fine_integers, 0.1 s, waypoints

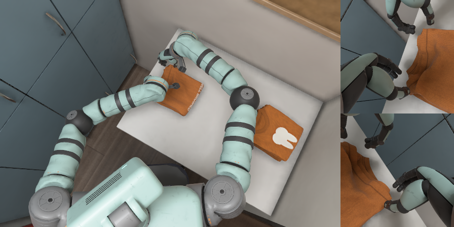R 599 -119 66, -7 -19 -98, 35 91 -20, 32, tips 13 17 105, 18 61 105, 4 62 105. L 492 -46 66, -17 -9 -98, -88 -43 19, 31, tips 13 -18 104, 18 -61 105, 4 -62 105. Base. Camera 131 -90 1146, 23 -2 -97, -7 -100 0
59916,-11927,6597,-5686,-30353,3143,3187,1281,1719,10463,1779,6129,10526,358,6203,10502,49152,-4620,6638,25194,-15798,-1485,3138,1275,-1764,10414,1767,-6133,10496,363,-6192,10519,0,0,0

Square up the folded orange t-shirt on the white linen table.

59977,-11767,6525,-5702,-30379,3152,3223,1290,1730,10464,1775,6196,10579,357,6210,10424,49102,-4638,6557,25197,-15740,-1495,3159,1281,-1750,10429,1764,-6106,10503,361,-6192,10482,0,9,2
